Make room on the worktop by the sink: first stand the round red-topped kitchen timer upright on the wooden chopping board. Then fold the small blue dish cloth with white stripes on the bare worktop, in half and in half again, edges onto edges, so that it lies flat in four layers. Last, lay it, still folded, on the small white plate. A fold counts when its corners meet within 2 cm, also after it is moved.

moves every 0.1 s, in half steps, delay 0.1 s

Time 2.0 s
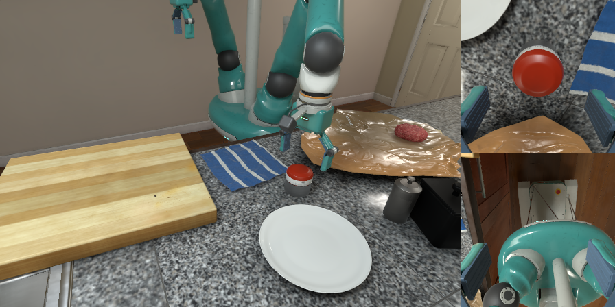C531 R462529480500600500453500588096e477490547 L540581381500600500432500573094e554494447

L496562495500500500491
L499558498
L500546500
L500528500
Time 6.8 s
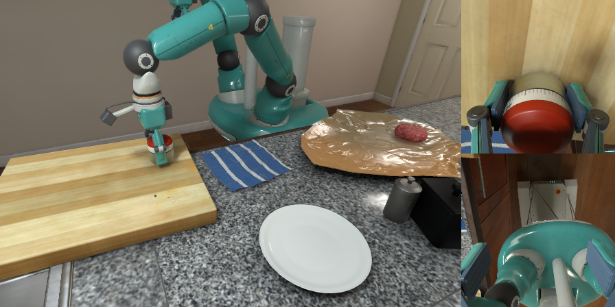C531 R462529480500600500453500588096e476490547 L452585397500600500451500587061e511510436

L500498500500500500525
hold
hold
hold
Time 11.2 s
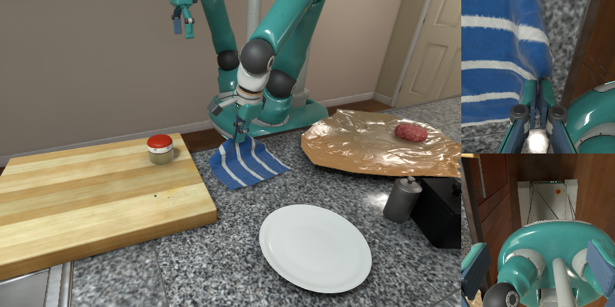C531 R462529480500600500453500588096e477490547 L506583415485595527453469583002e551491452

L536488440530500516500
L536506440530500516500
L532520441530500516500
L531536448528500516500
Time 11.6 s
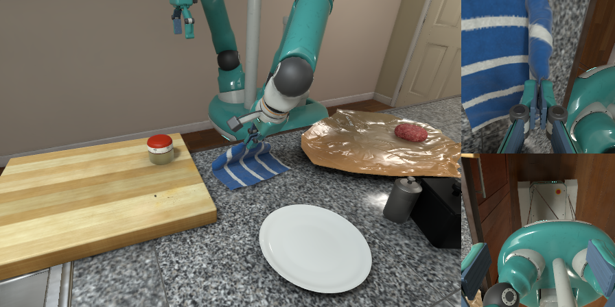C531 R462529480500600500453500588096e477490547 L513581402472583548459444572002e549499438

L527546456528500516500
L522548469528500515500
L516542481522500512500
L509522490511500506500
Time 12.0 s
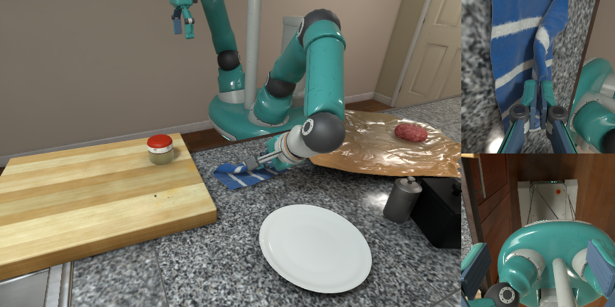C531 R462529480500600500453500588096e477490547 L519591393463567564467426558002e549517420

L504504498503500501500
hold
hold
hold
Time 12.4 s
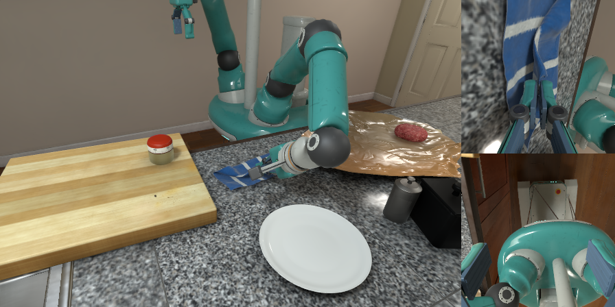C531 R462529480500600500453500588096e477490547 L519593392462565566468424556002e550522417

hold
L500498500500500500523
hold
hold
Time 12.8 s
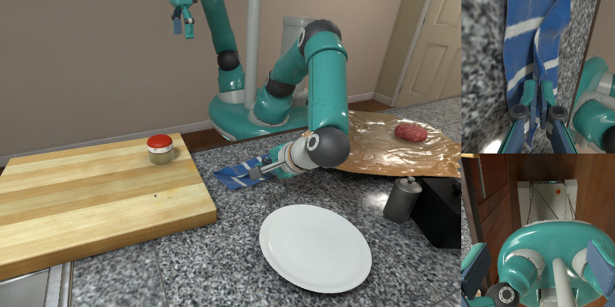C531 R462529480500600500453500588096e477490547 L519593392462565566468424556002e550522417

hold
L501498502
hold
hold
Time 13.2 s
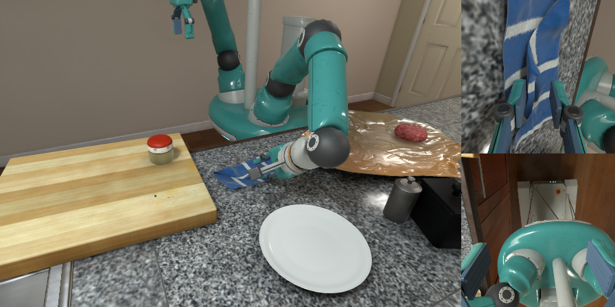C531 R462529480500600500453500588096e477490547 L519593392462565566468424556025e550522417

hold
L507486486500490494500
L515476472497478486500
L515472468495474483500
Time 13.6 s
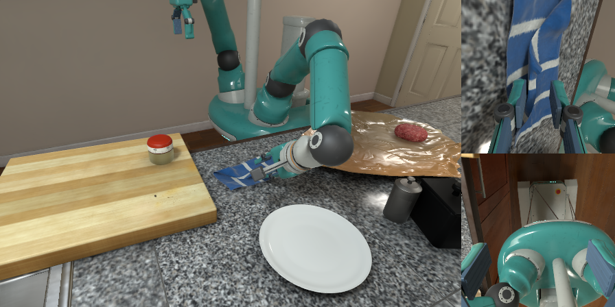C531 R462529480500600500453500588096e477490547 L520592390461566564462425555025e550522417

L508472473494472481500
L495478483494472481500
L482486494494472481500
L477492503494470479500
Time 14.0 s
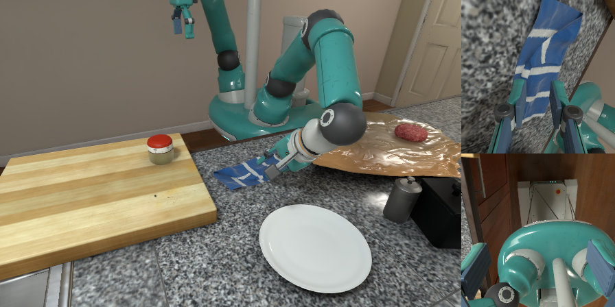C531 R462529480500600500453500588096e477490547 L521587385459575552441434547025e551517420

L476494505494470479500
L476494505494472481500
L477494507494472481503
L477496507494470481500
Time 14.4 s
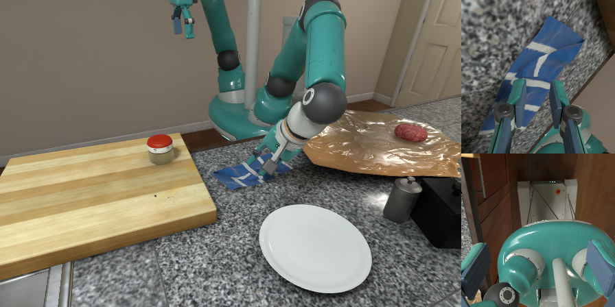C531 R462529480500600500453500588096e477490547 L515586386461583540422447534025e550509427

L477496507494470481500
L477494507494472481500
L476494505494472481500
L476496505494470481500
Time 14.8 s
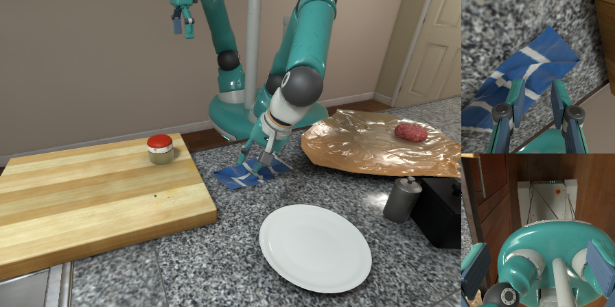C531 R462529480500600500453500588096e477490547 L510586388466590528409461517028e549503433

L475496508494470481500
L475496508494472481500
L476496505494472479500
L474496506494470479500
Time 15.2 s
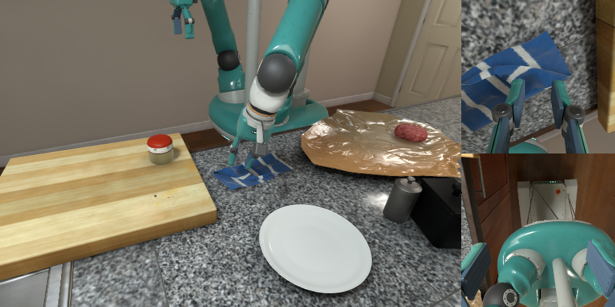C531 R462529480500600500453500588096e477490547 L503585389477596516403478495028e546499438

L474496506494470481503
L476496505494470481500
L476498505494470481500
L474498506494470481500
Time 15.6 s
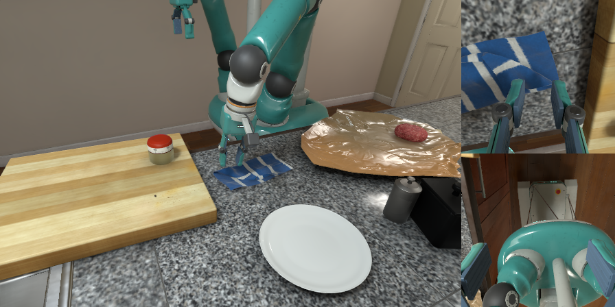C531 R462529480500600500453500588096e477490547 L498585390488599508403491476031e543498440

L474496506494470481500
L476496505494472481500
L479498506495474483500
L486498503498484490500
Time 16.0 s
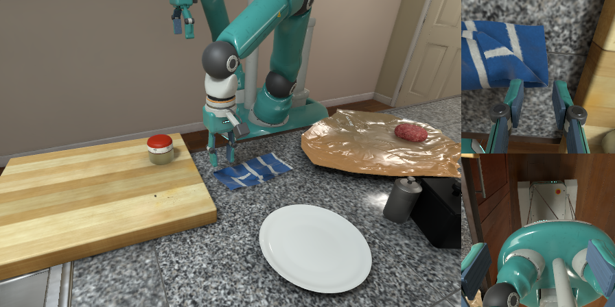C531 R462529480500600500453500588096e477490547 L493585391502600503411503455031e537499439

hold
hold
hold
hold
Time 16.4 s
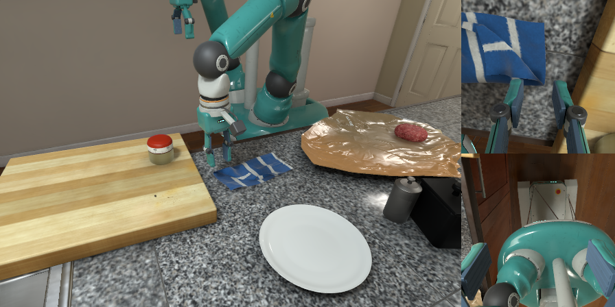C531 R462529480500600500453500588096e477490547 L492585392505600503413505451031e535500438

L523508508499496503500
L545520516497492503496
L562528520498490505500
L567532520498490505495
